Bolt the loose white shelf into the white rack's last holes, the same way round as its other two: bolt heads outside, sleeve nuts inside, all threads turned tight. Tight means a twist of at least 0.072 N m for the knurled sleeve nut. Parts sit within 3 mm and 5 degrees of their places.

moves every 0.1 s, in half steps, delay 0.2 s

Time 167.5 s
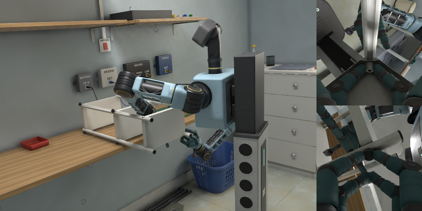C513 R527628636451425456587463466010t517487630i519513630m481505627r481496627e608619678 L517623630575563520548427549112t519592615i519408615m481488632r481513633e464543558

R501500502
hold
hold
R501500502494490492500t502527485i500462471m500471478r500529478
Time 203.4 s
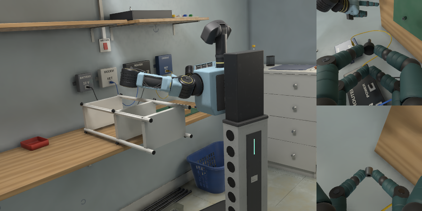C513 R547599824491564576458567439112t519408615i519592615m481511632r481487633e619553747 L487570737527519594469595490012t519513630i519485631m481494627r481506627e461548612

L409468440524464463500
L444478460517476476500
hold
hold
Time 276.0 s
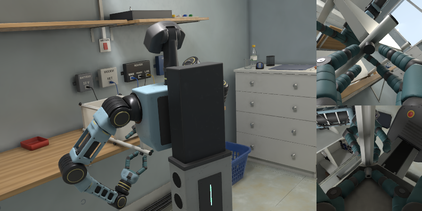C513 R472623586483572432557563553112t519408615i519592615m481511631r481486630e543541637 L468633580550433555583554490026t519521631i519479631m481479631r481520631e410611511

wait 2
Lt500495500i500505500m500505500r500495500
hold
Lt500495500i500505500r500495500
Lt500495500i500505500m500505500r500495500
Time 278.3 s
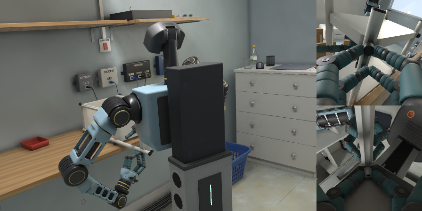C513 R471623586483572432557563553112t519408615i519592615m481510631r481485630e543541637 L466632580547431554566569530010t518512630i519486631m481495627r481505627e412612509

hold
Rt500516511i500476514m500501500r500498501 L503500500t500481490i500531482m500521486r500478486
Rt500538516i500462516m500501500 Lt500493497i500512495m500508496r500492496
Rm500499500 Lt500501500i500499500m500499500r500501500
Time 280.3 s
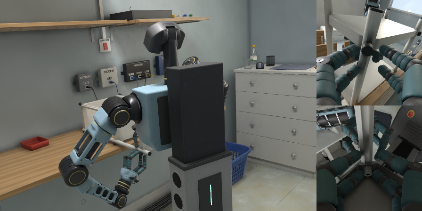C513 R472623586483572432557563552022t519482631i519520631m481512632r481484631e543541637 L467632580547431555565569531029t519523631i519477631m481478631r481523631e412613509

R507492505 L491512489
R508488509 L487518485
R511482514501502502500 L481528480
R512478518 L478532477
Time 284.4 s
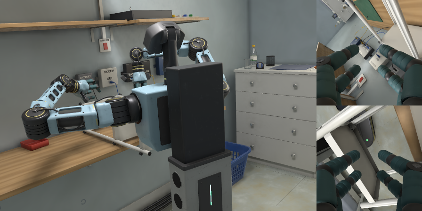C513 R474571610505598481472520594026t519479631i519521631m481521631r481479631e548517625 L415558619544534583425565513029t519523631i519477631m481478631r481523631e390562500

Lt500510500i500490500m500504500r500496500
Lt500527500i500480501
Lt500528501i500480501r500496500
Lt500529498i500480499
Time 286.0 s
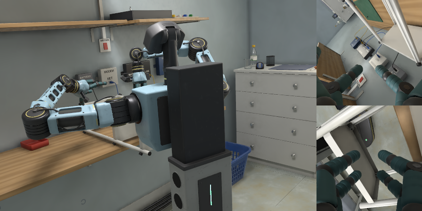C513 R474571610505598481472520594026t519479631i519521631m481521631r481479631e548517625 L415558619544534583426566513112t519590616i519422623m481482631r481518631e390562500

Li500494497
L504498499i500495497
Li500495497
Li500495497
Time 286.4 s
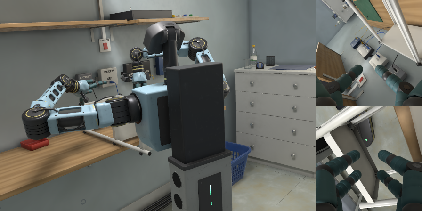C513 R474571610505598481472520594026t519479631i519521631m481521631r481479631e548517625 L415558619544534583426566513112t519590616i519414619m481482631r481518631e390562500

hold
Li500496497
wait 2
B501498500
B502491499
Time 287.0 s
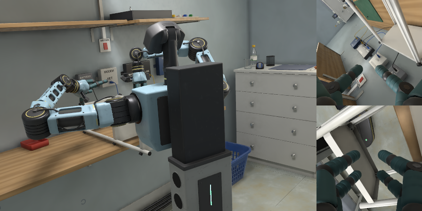C513 R474571610505598481472520594026t519479631i519521631m481521631r481479631e548517625 L415558619544534583426566513112t519590616i519409616m481482631r481518631e390562500

B504482498
R508500504498500501500 B507472497
B509462497
B511453496
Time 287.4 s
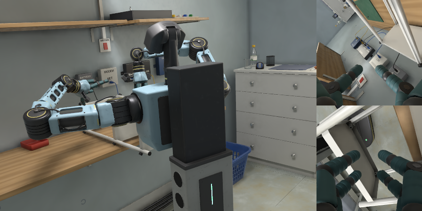C513 R477571613505598481473519594026t519479631i519521631m481521631r481479631e554517630 L418558622544533583426566513112t519590616i519408615m481482631r481518631e395562506

B513446495
B515441494
R502500499 B515436494
B516432494
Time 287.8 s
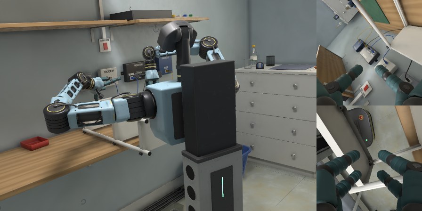C513 R497571630504598481474520594026t519479631i519521631m481521631r481479631e571517644 L437558640545534583426565514112t519590616i519408615m481482631r481518631e410562522

B517429494
B517428493
B517429493
B516432494
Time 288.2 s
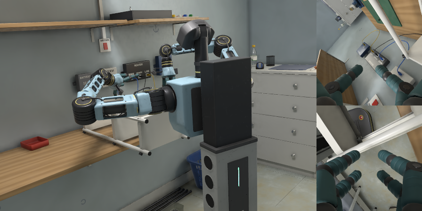C513 R517571647504598480475520595026t519479631i519521631m481521631r481479631e595517663 L458558659547534582426565515112t519590616i519408615m481482631r481518631e432562543

B516436494
B514440494
B513446495
B511454496
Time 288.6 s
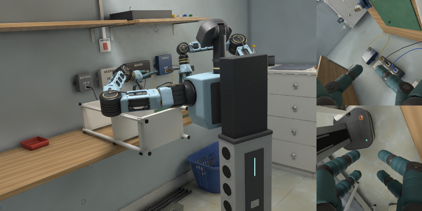C513 R543571669503598480477520595026t519479631i519521631m481521631r481479631e617517680 L484558681548534581426565517112t519590616i519408615m481482631r481518631e453562563

B509462497
B507471497
B505481498
B502491499
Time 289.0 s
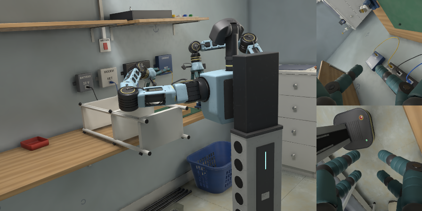C513 R556571679503598480478520595026t519479631i519521631m481521631r481479631e632517690 L497558692549534580426565517112t519590616i519408615m481482631r481518631e466562575

B505498500
B513500500
L499500498 B526500500
B537500499
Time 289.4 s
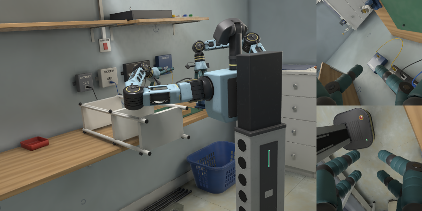C513 R559571682503598481478520596026t519479631i519521631m481521631r481479631e633517693 L500558695549534580426565518112t519590616i519408615m481482631r481518631e466562579

B546500499
B552499498
B556499499
B557499499
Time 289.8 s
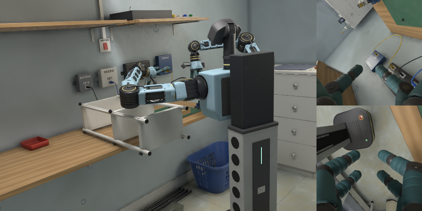C513 R550571699503598480479520596026t519479631i519521631m481521631r481479631e625517709 L492558712549534580427566518112t519590616i519408615m481482631r481518631e459562595

B555499499
B550499499
B543500499
B534500499
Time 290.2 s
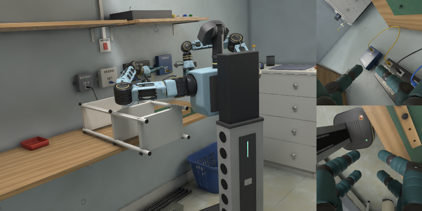C513 R541571720503598480479520596026t519479631i519521631m481521631r481479631e617517729 L483558733550534580427566518112t519590616i519408615m481482631r481518631e450562616

B523500499
B511500500
hold
hold
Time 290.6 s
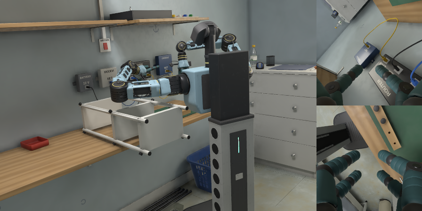C513 R537571729503598480479520596026t519479631i519521631m481521631r481479631e613517739 L479558743550534580427566518112t519590616i519408615m481482631r481518631e446562625

hold
hold
hold
hold
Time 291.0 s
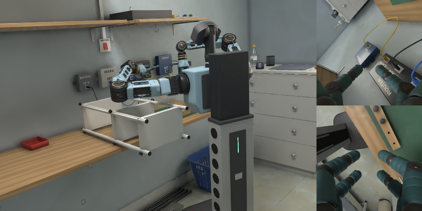C513 R537571729503598480479520596026t519479631i519521631m481521631r481479631e612517739 L479558742550534580427565518112t519590616i519408615m481482631r481518631e446562625

hold
R501508494504490502500 L502502506496502511500
R495520494507476502500 L502512519491504523500
R486540496511458504500 L515538540480510539500
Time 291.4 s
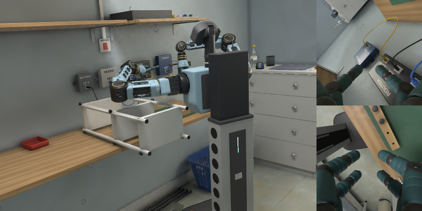C513 R537571729503598481478520596026t519479631i519521631m481521631r481479631e612517739 L479558742550534580426565518112t519590616i519408615m481482631r481518631e445562626

R479556497515444506500 L529562561471514550500
R474570500516434507500 L551586577464518550500
R470580501518430506500e457524507 L565600589464518548500
R470588504517428504500e452528508 L573608593465518542500
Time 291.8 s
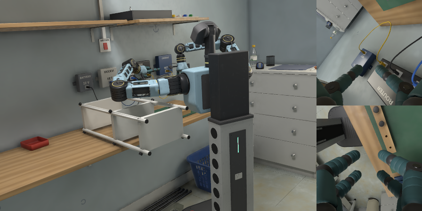C513 R535577729505599487459514590026t519479631i519521631m481521631r481479631e608520740 L481565748546551573416552517112t519590616i519408615m481482631r481518631e445562640

R468594505517426504500e451532507 L577610594468518539500
R467600507517426504500e452538508 L577612594471516537500
R468600505517428504500 L580612595472514538500
R473588504514438504500 L582614593473510543500
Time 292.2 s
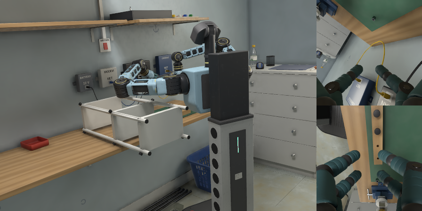C513 R529593730506600499424505565026t519479631i519521631m481521631r481479631e601524741 L493584764538574555408534518112t519590616i519408615m481482631r481518631e450562663

R478572502511450504500 L581616589474508547500
R488546502507468502500 L577616582478506549500
L568610571482504548500
L549594548488502536500
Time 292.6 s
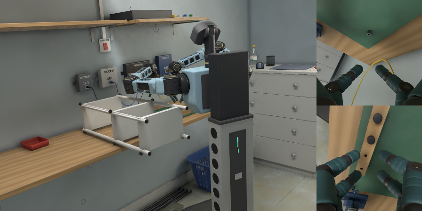C513 R525605731504600506409501542026t519479631i519521631m481521631r481479631e595530742 L503600777525587543404518520112t519590616i519408615m481482631r481518631e463562684

L529572526493500524500
L512546508
hold
L502508499
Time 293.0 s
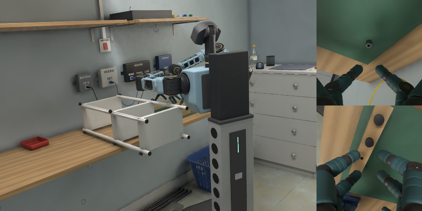C513 R525607731503600508407500537026t519479631i519521631m481521631r481479631e595530742 L510615784508593536402500521112t519590616i519408615m481482631r481518631e474564694

hold
hold
R502508499 L503508497
R502518499 L502518499
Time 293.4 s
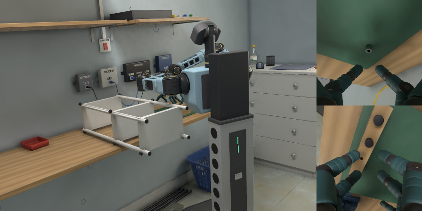C513 R525607731503600508407500538026t519479631i519521631m481521631r481479631e595530742 L510616784507593537402500521112t519590616i519408615m481482631r481518631e475564694

R502534499500498500500 L502534499
R502544499 L503544500
R502548499 L504548499
R502544499 L504544499
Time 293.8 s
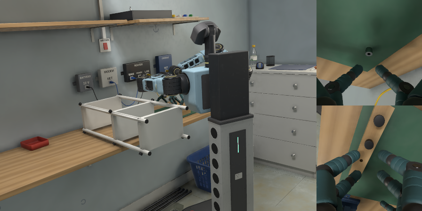C513 R525612731503600508407500537026t519479631i519521631m481521631r481479631e594532743 L510621784508593536402500521112t519590616i519408615m481482631r481518631e475566694

R503536497 L503536497
R502526499 L500526497
L502514499
hold
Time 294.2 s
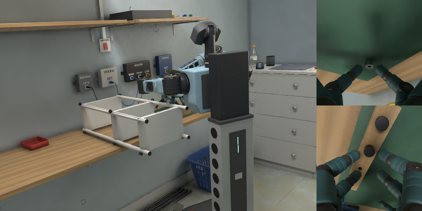C513 R525617731503600508407500537026t519479631i519521631m481521631r481479631e593535743 L510626784508593537402500521112t519590616i519408615m481482631r481518631e476569694

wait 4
L500500497
hold
L499500496
hold
hold
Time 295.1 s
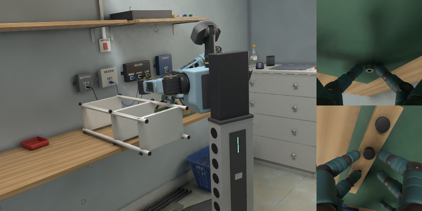C513 R525618731503600508407500537026t519479631i519521631m481521631r481479631e592535744 L510627784508593537402500521112t519590616i519408615m481482631r481518631e476570694

Lm500500501
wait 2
Lm500508500r500493500
Lm500510500
Lm500509501
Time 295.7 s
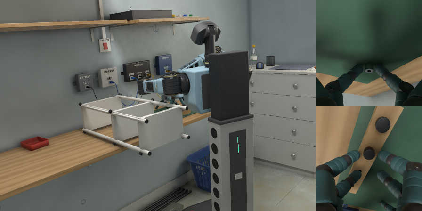C513 R525618731503600508407500537026t519479631i519521631m481521631r481479631e592535744 L510627784508593537402500521112t519590616i519408615m481482631r481518631e475570694

Lm500510500r500496500
L500502500500498500500m500512498r500493500
Lm500513495r500491499
Lm500510495r500487497
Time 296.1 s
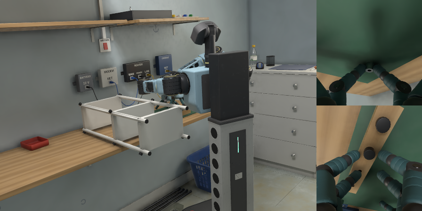C513 R525618731503600508407500537026t519479631i519521631m481521631r481479631e592535744 L510627784508593537402500521112t519590616i519408615m481488633r481514632e475570694

Lm500505496r500484495
Lm500502497r500483493
Lm500501497
Lm500503497r500487494
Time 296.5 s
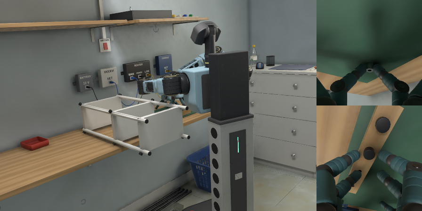C513 R525618731503600508407500537026t519479631i519521631m481521631r481479631e592535744 L510627784508593537402500520112t519590616i519408615m481486633r481511632e475570694

Lm500508496r500491495
L503500497m500514495r500494496
Lr500497496
Rt500505500i500494500m500496500r500506500
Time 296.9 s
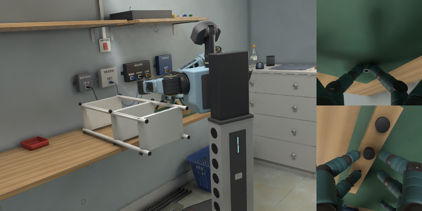C513 R525618731503600508407500537026t519479631i519521631m481521631r481479631e592535744 L510627784508593537402500520112t519590616i519408615m481484631r481509631e475570694

hold
Rt500506500m500496500r500506500
Rt500506500i500495500m500496500r500506500
Ri500499500m500496501
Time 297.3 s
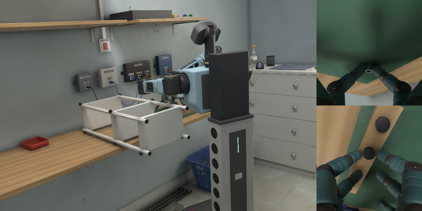C513 R525618731503600508407500537017t519484631i519516631m481517631r481484631e592535744 L510627784508593537402500520112t519590616i519408615m481487631r481513630e475570694

Rt500500499m500496501
Rt500505498i500490496m500494498r500507497
Rt500509496i500483493m500488494r500513494
Rt500513494i500478490m500484491r500517491
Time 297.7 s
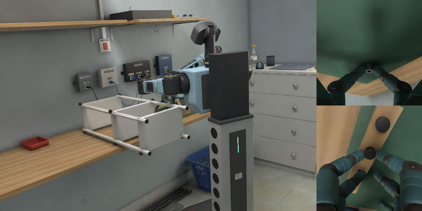C513 R525618731503600508407500537015t519486631i519516632m481513631r481489631e592535744 L510627784508593537402500520112t519590616i519408615m481488631r481513630e475570694

Rt500512495m500488493
Rt500513495i500478491m500489495
Ri500478490m500490495
hold
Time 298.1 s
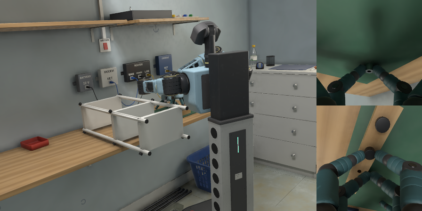C513 R525618731503600508407500537012t519487630i519515631m481507628r481496628e592535744 L510627784508593537402500520112t519590616i519408615m481488631r481513630e475570694

hold
R500494497 L502494499
R500488497 L502486499
R502474499e503486495 L502474499
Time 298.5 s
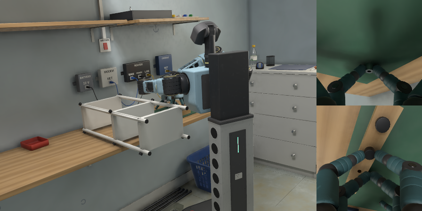C513 R525618731503600508407500537012t519487631i519515631m481507628r481496628e592535744 L510627784508593537402500520112t519590616i519408615m481488631r481513630e475570694

R502462499 L500460497
R503446497 L500446497
R501432494 L500432497500502500500e496464498
R492414481495498504500 L499416493502512499500
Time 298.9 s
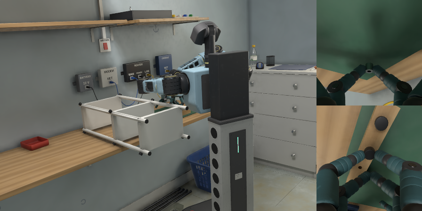C513 R525613731503600508407500537012t519487631i519515631m481507628r481496628e593532743 L510623784508593537402500520112t519590616i519408615m481488631r481513630e475568694

R481398464492494509500 L498398488503526495500
R470384442481492515500 L494382479509546492500
R465372425474490522500e515476493 L492372471512562490500
R469362422465492524500e522482498 L486364465518572490500
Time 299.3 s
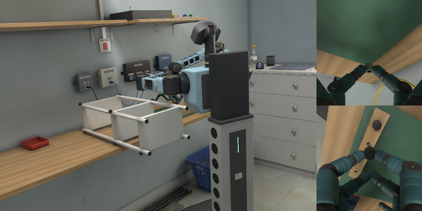C513 R521596726498600503406497534012t519487631i519515631m481507628r481496628e596528741 L510606783515591537406502534112t519590616i519408615m481488631r481513630e472561692

R478358425459494526500e527488504 L484362459524576491500
R489370439459494523500e530496509 L480362454529578492500
R497394456462496520500 L475368448535576492500
R501430473 L462382441541572493500
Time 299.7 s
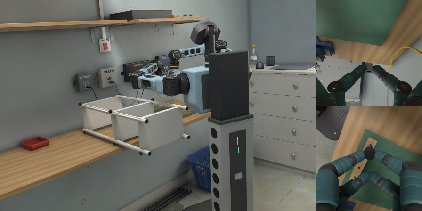C513 R517576714485597483406491532012t519487631i519515631m481507628r481496628e599525741 L507585777535586538427499568112t519590616i519408615m481488631r481513630e465557686

L445398436545566494500
L434424438543554493500
L433452446536540494500
R502498499498500501500 L451474462525526495500
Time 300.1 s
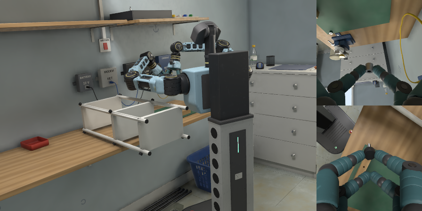C513 R517569712481595475406490532012t519487631i519515631m481507628r481496628e602525742 L501571769550576541450486586112t519590616i519408615m481488631r481513630e457558677

hold
hold
hold
hold
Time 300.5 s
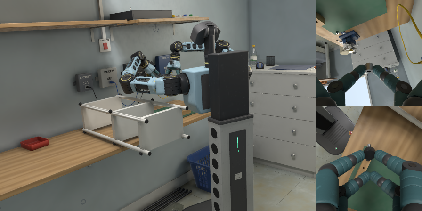C513 R517569712481595475406489532012t519487631i519515631m481507628r481496628e602526742 L495567764556571543460477589112t519590616i519408615m481488631r481513630e454560671

hold
B499500500
B493500500
R503500497 B480501501
B465502501
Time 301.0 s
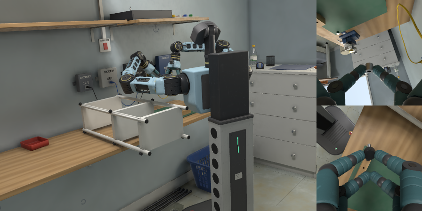C513 R517569711481595474406490532012t519487631i519515631m481507628r481496628e602526742 L495568764556571543460478589112t519590616i519408615m481488631r481513630e454560671

B452503501
B443504501
B437504502
B435504502
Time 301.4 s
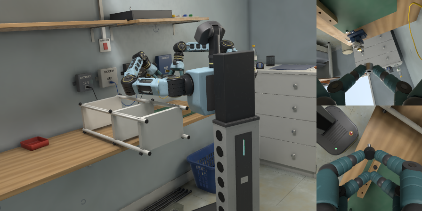C513 R524569694481595475406489532012t519487631i519515631m481507628r481496628e609525725 L501567747556571544459477589112t519590616i519408615m481488631r481513630e460560653

B437504502
B442504502
B451503501
B463502501
